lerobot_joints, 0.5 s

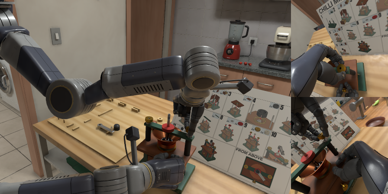R joints 66 -19 -62 99 37 -32 16, 512 -36 988, 44 80 -41, 88 -48 1, 0, tips 19 34 124, 17 55 124, 6 44 73, -10 40 64, -21 40 58. L joints -45 66 19 41 -57 -106 86, 570 -31 1073, 0 1 -100, -42 -91 0, 17, tips 15 -30 124, 23 -62 125, 6 -61 125, -10 -43 56, -22 -42 51. Torso joints 702. Base. Camera 270 -473 1392, 31 86 -40, 94 -33 3
{"right_j1.pos": 65.7, "right_j2.pos": -19.1, "right_j3.pos": -61.7, "right_j4.pos": 98.7, "right_j5.pos": 37.4, "right_j6.pos": -32.1, "right_j7.pos": 15.7, "right_grip.pos": 0, "right_thumb_x.pos": 18.6, "right_thumb_y.pos": 34.3, "right_thumb_z.pos": 123.8, "right_index_x.pos": 17.3, "right_index_y.pos": 54.7, "right_index_z.pos": 123.6, "right_middle_x.pos": 6.3, "right_middle_y.pos": 43.8, "right_middle_z.pos": 72.8, "right_ring_x.pos": -9.7, "right_ring_y.pos": 40.1, "right_ring_z.pos": 64.4, "right_little_x.pos": -21.5, "right_little_y.pos": 39.5, "right_little_z.pos": 58.4, "left_j1.pos": -44.8, "left_j2.pos": 66.0, "left_j3.pos": 18.9, "left_j4.pos": 41.1, "left_j5.pos": -56.6, "left_j6.pos": -106.5, "left_j7.pos": 85.9, "left_grip.pos": 17, "left_thumb_x.pos": 14.7, "left_thumb_y.pos": -30.3, "left_thumb_z.pos": 124.4, "left_index_x.pos": 23.3, "left_index_y.pos": -62.3, "left_index_z.pos": 125.2, "left_middle_x.pos": 6.2, "left_middle_y.pos": -61.4, "left_middle_z.pos": 124.8, "left_ring_x.pos": -10.1, "left_ring_y.pos": -42.7, "left_ring_z.pos": 56.2, "left_little_x.pos": -21.9, "left_little_y.pos": -41.9, "left_little_z.pos": 51.1, "t1.pos": 701.9, "forward.pos": 0.0, "left.pos": 0.0, "turn_left.pos": 0.0}

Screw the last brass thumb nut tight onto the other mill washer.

{"right_j1.pos": 66.2, "right_j2.pos": -18.8, "right_j3.pos": -62.3, "right_j4.pos": 97.6, "right_j5.pos": 36.6, "right_j6.pos": -32.2, "right_j7.pos": 15.9, "right_grip.pos": 3, "right_thumb_x.pos": 15.5, "right_thumb_y.pos": 33.3, "right_thumb_z.pos": 124.0, "right_index_x.pos": 15.4, "right_index_y.pos": 60.0, "right_index_z.pos": 125.3, "right_middle_x.pos": 6.3, "right_middle_y.pos": 43.8, "right_middle_z.pos": 72.9, "right_ring_x.pos": -9.8, "right_ring_y.pos": 40.5, "right_ring_z.pos": 64.0, "right_little_x.pos": -21.3, "right_little_y.pos": 39.5, "right_little_z.pos": 58.5, "left_j1.pos": -44.6, "left_j2.pos": 65.7, "left_j3.pos": 19.3, "left_j4.pos": 41.2, "left_j5.pos": -56.1, "left_j6.pos": -105.9, "left_j7.pos": 86.0, "left_grip.pos": 2, "left_thumb_x.pos": 14.6, "left_thumb_y.pos": -44.5, "left_thumb_z.pos": 120.4, "left_index_x.pos": 22.2, "left_index_y.pos": -55.7, "left_index_z.pos": 123.3, "left_middle_x.pos": 5.9, "left_middle_y.pos": -53.6, "left_middle_z.pos": 121.3, "left_ring_x.pos": -10.6, "left_ring_y.pos": -42.1, "left_ring_z.pos": 55.9, "left_little_x.pos": -21.5, "left_little_y.pos": -41.9, "left_little_z.pos": 51.0, "t1.pos": 701.2, "forward.pos": 0.0, "left.pos": 0.0, "turn_left.pos": 0.0}
